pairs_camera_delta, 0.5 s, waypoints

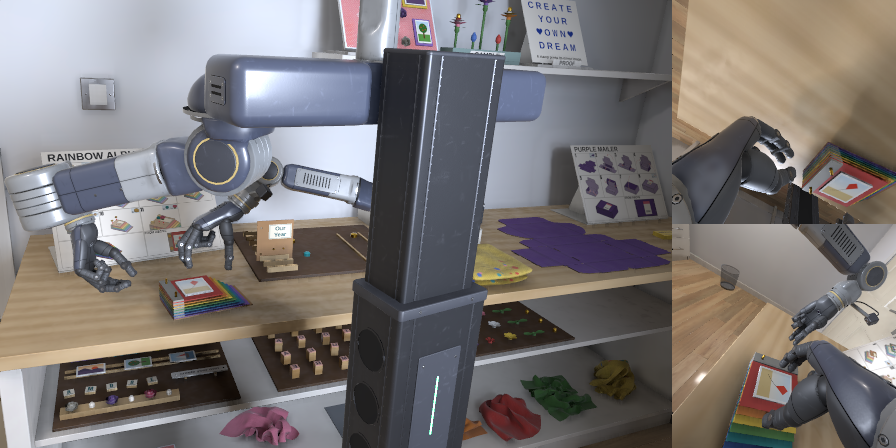R -276 83 1193, -12 99 11, -93 -7 -37, 69, tips 15 3 126, 24 87 125, 6 89 125, -10 40 66, -22 39 60. L -438 112 1156, 86 50 10, 50 -87 -1, 10, tips 15 -34 125, 23 -59 125, 6 -59 125, -10 -40 66, -22 -40 59. Base. Camera 556, 6 -95 -30

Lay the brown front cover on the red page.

R: position x=+103 y=-16 z=+86 rotation rx=-19.2 ry=+19.8 rz=+11.8 grip=-35 thumb thumb_x=+0 thumb_y=+14 thumb_z=-2 index index_x=+0 index_y=-24 index_z=+0 middle middle_x=+0 middle_y=-24 middle_z=+0 ring ring_x=+0 ring_y=+0 ring_z=+0 little little_x=+1 little_y=+0 little_z=+0 | L: position x=+0 y=+0 z=+0 thumb thumb_x=+0 thumb_y=+0 thumb_z=+0 index index_x=+0 index_y=+0 index_z=+0 middle middle_x=+0 middle_y=+0 middle_z=+0 ring ring_x=+0 ring_y=+0 ring_z=-1 little little_x=+0 little_y=+0 little_z=+0
